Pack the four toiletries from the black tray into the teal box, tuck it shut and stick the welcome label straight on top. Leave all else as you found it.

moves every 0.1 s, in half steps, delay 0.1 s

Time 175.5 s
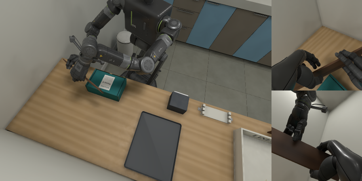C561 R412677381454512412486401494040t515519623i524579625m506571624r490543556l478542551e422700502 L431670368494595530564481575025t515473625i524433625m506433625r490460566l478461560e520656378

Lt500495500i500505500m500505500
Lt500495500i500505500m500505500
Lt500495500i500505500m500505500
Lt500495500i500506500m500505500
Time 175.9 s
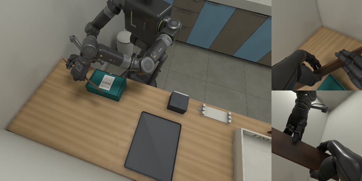C561 R412677381454512412486401494040t515519623i524579625m506571624r490543556l478542551e422700502 L431670369494595530564481575011t515466625i524440626m506440625r490460566l478461560e520656378

Lt500495500i500505500m500505500
Lt500495500i500506500m500505500
Lt500498499i500502499m500501499
Lt501488495i498506497m499504497r500500499l501500499
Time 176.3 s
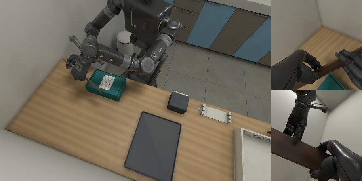C561 R412677381454512412486401494040t514519623i524579625m506571624r490543556l478542551e422700502 L431670369494595530564481575003t515463625i524445626m506445626r490460566l478461560e520656378

Lt502478491i497509495m499508495r500500497l501500497
Lt503473488i497513494m499511494
R502498502t502513498i499491499m500496499 Lr500500497
Rt499500500i500499500m500499500 Lt503475489i497513495r500500497l501500498
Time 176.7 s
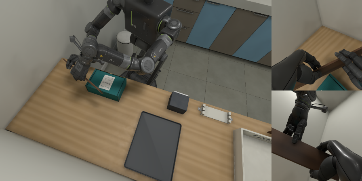C561 R412677381454512412486401494040t515519623i524579625m506571624r490543556l478542551e422700502 L431670369494595530564481575001t515461624i524445625m506445625r490460564l479461557e520656378

Rt500499500i500501500m500501500 Ll501499498
Rt500499500i500501500m500502500 Lr500500497l501500498
Rt500499500i500502500m500502500 Lr500500497l500500498
Rt500499500i500502500m500503500
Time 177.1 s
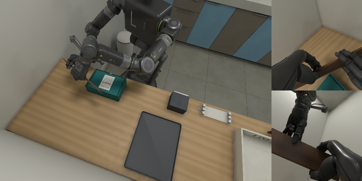C561 R412677381454512412486401494045t515516623i524581625m507573624r490543556l478542551e422700502 L431670369494595530564481575000t515461624i524446625m506445625r490460561l479460555e520656378

R502498502500500502500t500492501i499508501m500512501r500499502l500499503 Lr500499497l500500498
Rt501484501i499514500m500517501r500498506
Rt501480500i499514500m500521501r500499505l501498506
Rt500486500i500510500 Lr499499499l500499499
